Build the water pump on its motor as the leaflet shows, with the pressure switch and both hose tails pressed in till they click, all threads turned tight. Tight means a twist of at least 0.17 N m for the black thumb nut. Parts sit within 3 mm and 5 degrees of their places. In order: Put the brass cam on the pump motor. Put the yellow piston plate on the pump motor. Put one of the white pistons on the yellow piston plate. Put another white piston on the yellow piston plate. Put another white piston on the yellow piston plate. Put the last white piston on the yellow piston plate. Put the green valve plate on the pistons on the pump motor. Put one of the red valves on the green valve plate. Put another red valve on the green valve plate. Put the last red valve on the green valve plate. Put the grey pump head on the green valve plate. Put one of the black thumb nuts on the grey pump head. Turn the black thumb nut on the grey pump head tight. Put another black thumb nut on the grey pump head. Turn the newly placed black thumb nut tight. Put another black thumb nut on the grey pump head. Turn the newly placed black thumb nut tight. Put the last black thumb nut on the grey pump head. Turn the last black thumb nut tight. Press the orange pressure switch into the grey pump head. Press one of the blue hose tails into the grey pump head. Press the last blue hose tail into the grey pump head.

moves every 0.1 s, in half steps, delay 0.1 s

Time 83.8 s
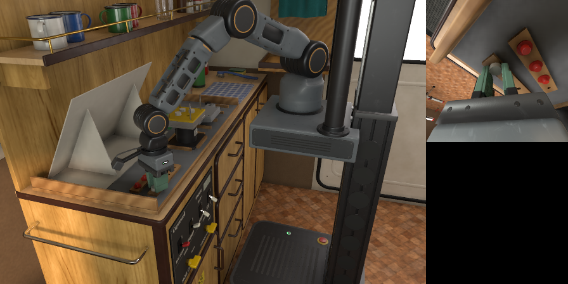C526 R460628446499600499433500574021e514523483

R500482500
R502470510500508500500
R503462530500520500500
R506460554500534500500
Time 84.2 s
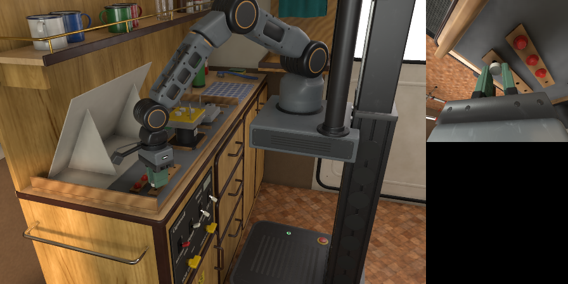C526 R461623447499600499436500577021e515521484

R507462576500548500500
R510464590502558500500
R512462598502562500500
R513462602500566500500
